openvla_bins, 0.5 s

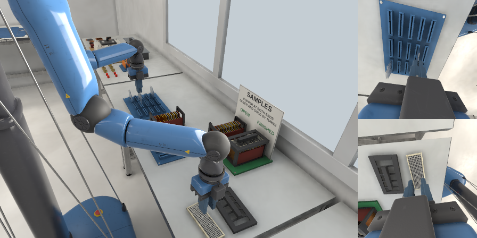R 83 254 709, -2 84 54, -86 27 -44, 20. L -209 -154 1279, -2 84 54, -91 21 -36, 2. Base. Camera 1478, 2 -84 -54

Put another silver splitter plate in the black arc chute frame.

128 128 128 128 128 128 55 164 117 64 128 128 128 0 128 128 128
